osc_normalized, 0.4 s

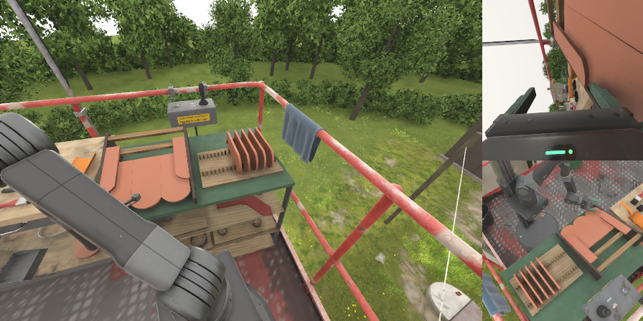R 579 254 135, 94 34 -5, -3 -4 -100, 110. Base. Camera -95 -38 693, 67 -36 -65, -47 -88 0

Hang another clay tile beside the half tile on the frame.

[-0.112, -0.468, 0.017, -0.343, 0.029, -0.025, -0.21, 0.000, 0.000, 0.000]
